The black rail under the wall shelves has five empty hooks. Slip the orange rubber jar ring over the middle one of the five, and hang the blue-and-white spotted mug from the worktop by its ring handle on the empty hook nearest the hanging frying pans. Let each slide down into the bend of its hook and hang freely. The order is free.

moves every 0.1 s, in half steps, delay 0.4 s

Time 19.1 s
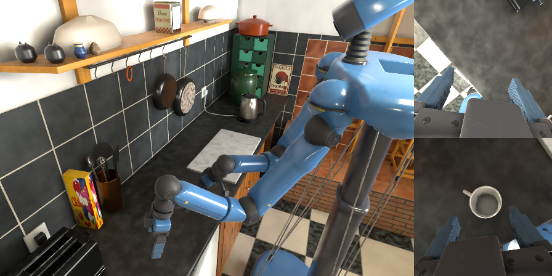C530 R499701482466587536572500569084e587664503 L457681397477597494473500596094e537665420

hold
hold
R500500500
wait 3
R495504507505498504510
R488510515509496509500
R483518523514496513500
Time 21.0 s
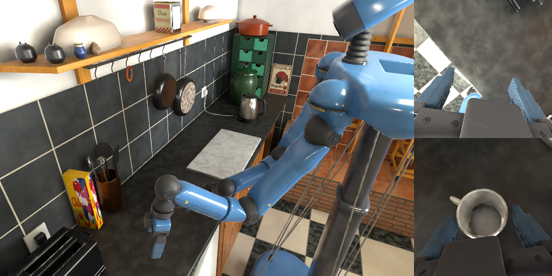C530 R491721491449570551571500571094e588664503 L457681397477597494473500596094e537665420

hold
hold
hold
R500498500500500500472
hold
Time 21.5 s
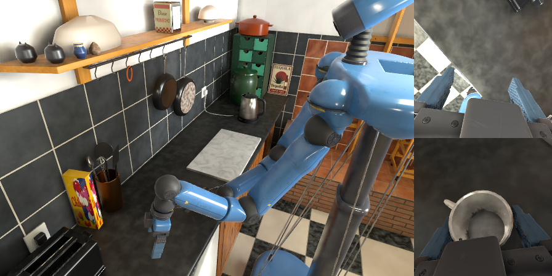C530 R489724493446565553570500571094e586663502 L457681397477597494473500596094e537665420

hold
R503500501
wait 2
R500500500
hold
R500488500
R500468500
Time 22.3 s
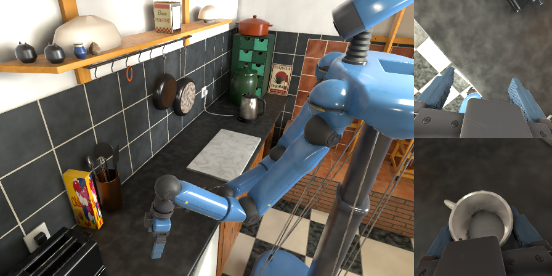C530 R489724493446565553570500571080e586663502 L457681397477597494473500596094e537665420

R497442504501500502500
R496420509500500504500
R490414523495498507500
R481416542489496513500
R474418557484494517500
R469418562483492520500
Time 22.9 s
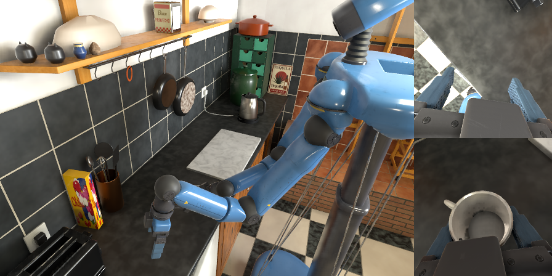C530 R488713494445565553570501571080e589666504 L457682397477597494473500596094e537665420

R469420562484492522500
R470420563484492522500
R470420563483492520500
R469420562483492520500
R470420563483492520500
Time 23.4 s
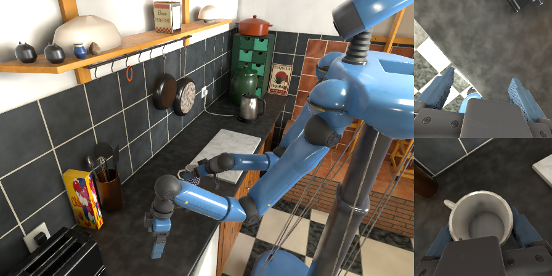C530 R481690509432562539563523574080e593672515 L457681398477597494473500596094e537665420

R470418563483492520500
R472418562482492521500
R472418562482494521500
R472418562483492520500
R472418562483492520500
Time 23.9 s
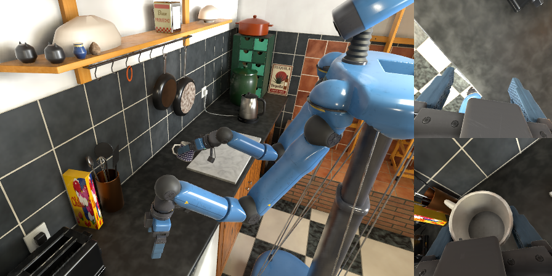C530 R473668526419553524551546573080e591672525 L457681397477597494473500596094e537665420

R473418564483492520500
R473418564483492520500
R472418562482492521500
R472418562481492519500
R475416563483492518500
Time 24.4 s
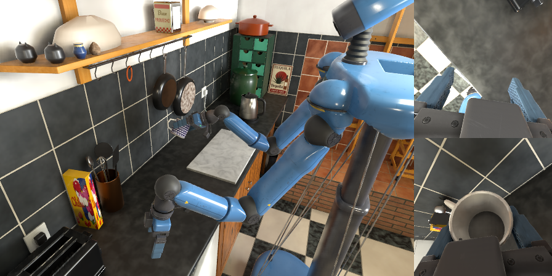C530 R464645544408539509535566567080e584668536 L457681397477597494473500596094e537665420

R475416563483492520500
R475416563482492521500
R476416565482492521500
R476416565483492520500
R475416563483494520500
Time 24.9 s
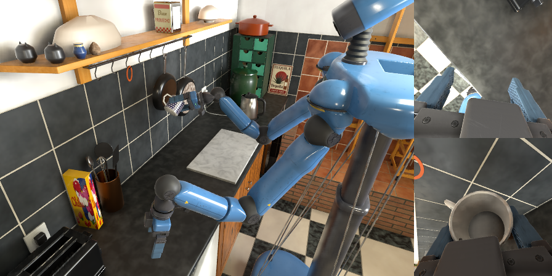C530 R456623562403522496516581556080e575659549 L457681398477597494473500596094e537665420

R475416563483494520500
R477418564483492520500
R479426559484492517500
R483440545487494514500
R490460528491498509500
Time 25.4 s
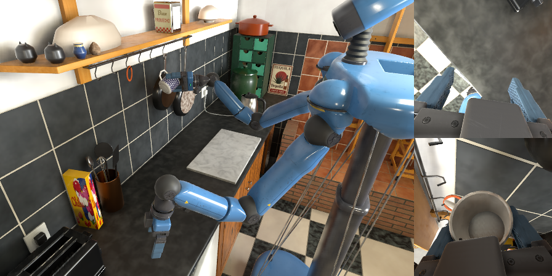C530 R448600580401501487496591541080e567645562 L457681398477597494473500596094e537665420

R498482510
R502496499499500503500
hold
hold
R489502506
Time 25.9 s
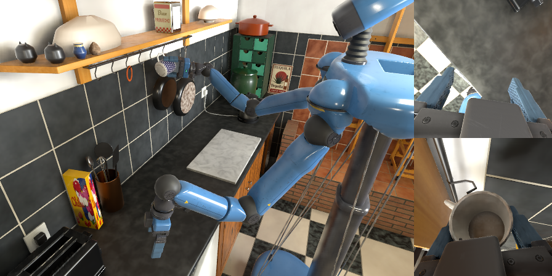C530 R444586591402489483484594532080e563633570 L457681398477597494473500596094e537665420

R475508513
R468508517
R466510518
R470510516501502502500
R476510510502502504500
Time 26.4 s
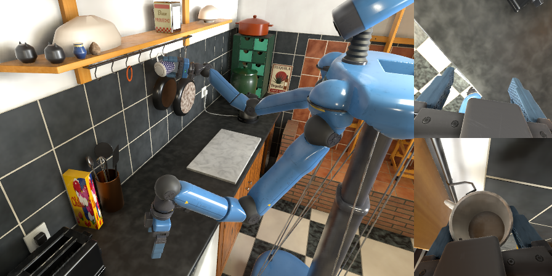C530 R442587592402488482483593531080e562631570 L457681398477597494473500596094e537665420

R481510508504500507500
R486508507505500509500
R489510506504500512500
R494510506505500513500
R497510504506500511500
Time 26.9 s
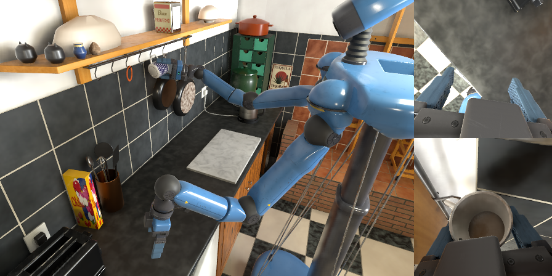C530 R433591596403486483480592533080e559623572 L457681398477597494473500596094e537665420

R499504503505500509500
hold
hold
R502498499
hold
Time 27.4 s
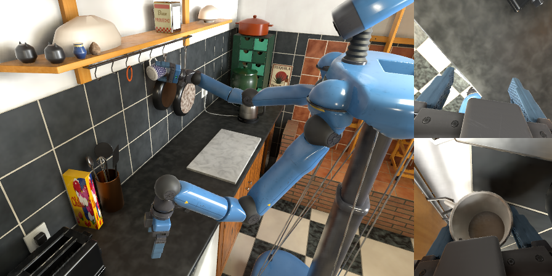C530 R431594597405476482471588537080e558619572 L457681398477597494473500596094e537665420

R502498499501500502513
hold
hold
hold
R503500501
R513504502
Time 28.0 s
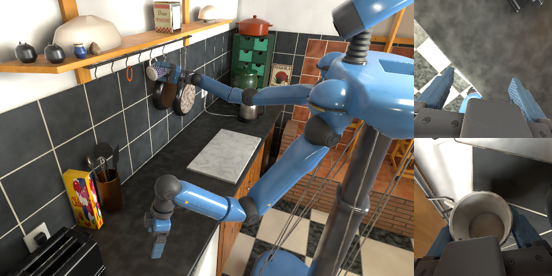C530 R431594597405476482470588538086e558619572 L457681398477597494473500596094e537665420

R525506505
R539510509
R550512510
R562514510
R570514513
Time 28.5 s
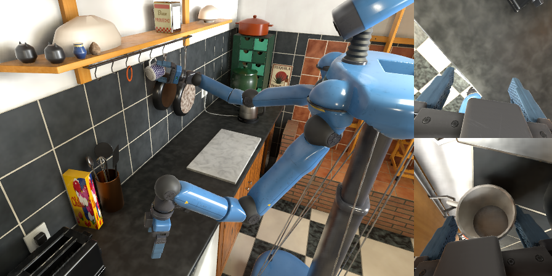C530 R434594598405476482470588538093e560624572 L457682397477597494473500596094e537665420

R575518514
R577518513
R567516512
R549512508
R524506503
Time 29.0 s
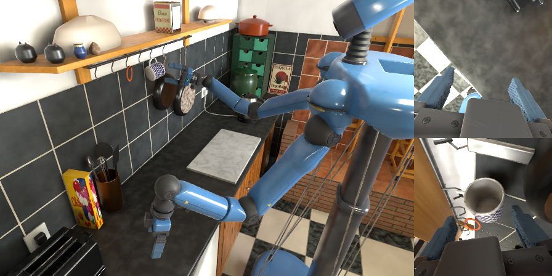C530 R451599601405476482471588538093e571642573 L457681398477597494473500596094e537665420

hold
hold
R500498500
hold
hold
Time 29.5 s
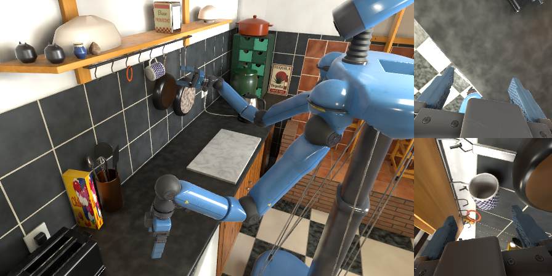C530 R462601603405476482470588538093e578650573 L457681398476597494473500596094e537665420

hold
hold
R500500500
hold
hold
hold
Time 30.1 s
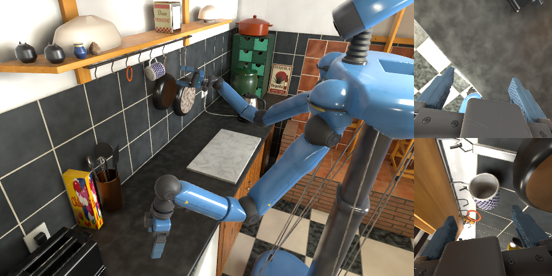C530 R462601603405476482470588538093e578650573 L457681398477597494473500596094e537665420

hold
hold
hold
hold
hold
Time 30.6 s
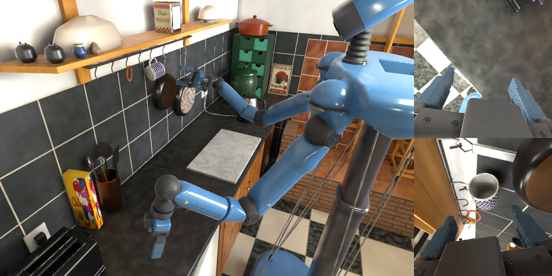C530 R462601603405476482470588538093e578650573 L457681398477597494473500596094e537665420

hold
hold
hold
hold
hold
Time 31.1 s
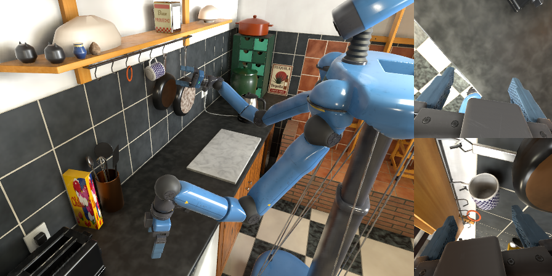C530 R462601603405476482470588538093e578650573 L457681398477597494473500596094e537665420

done
